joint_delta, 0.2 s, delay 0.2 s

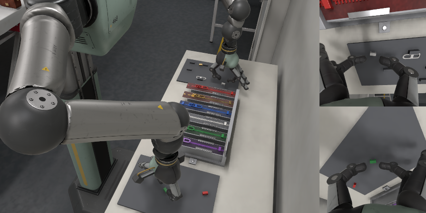R joints 94 66 -122 120 -63 -11 -1, 385 -333 29, -2 2 -100, -78 62 3, 26, tips 0 -23 129, 23 103 129, 0 21 130, -23 103 129. L joints 79 49 -99 108 -74 -13 137, 470 246 32, 3 -1 -100, -98 18 -3, 26, tips 0 23 129, 23 -102 129, 0 -21 130, -23 -96 135. Torso joints 808. Base. Camera 511 -760 761, -23 70 -67, 95 31 0

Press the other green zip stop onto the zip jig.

R500500500500500500500499t500500500i500500500m500500500r500501500 L488493495479515494471493t500495499i500501500m500505500r500493494 B500500500
